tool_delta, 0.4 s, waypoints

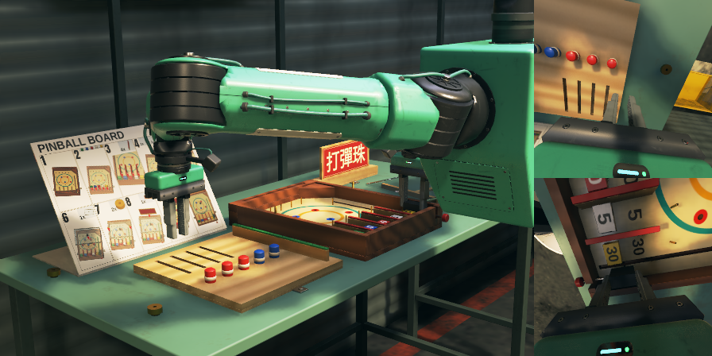R 350 487 1727, 0 100 -1, -73 0 68, 44. L -182 421 1339, 0 100 0, -68 0 -73, 18. Base. Camera 519, -1 23 97, 100 2 0

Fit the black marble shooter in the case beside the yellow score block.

R499501500500500500511 L500499500499499500500 B500500500
